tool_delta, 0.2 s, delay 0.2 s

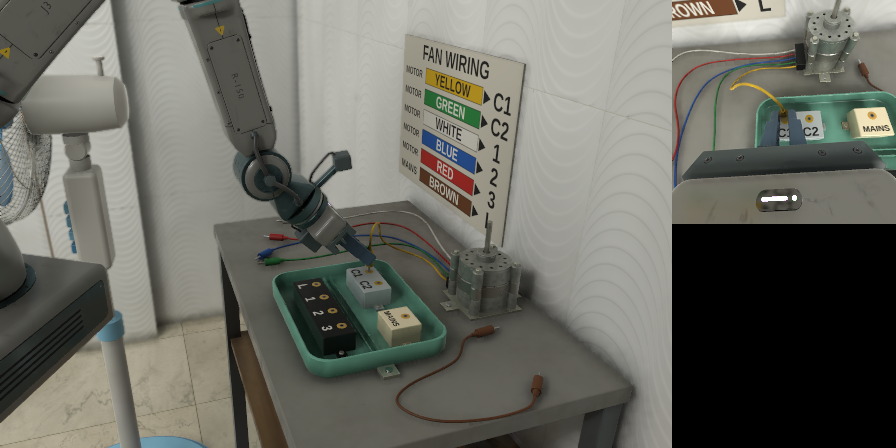R 46 424 846, 67 70 24, 34 0 -94, 11. Base. Camera 491, 0 40 92, 100 0 0

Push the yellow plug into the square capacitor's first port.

R492500508500499500489 B500500500
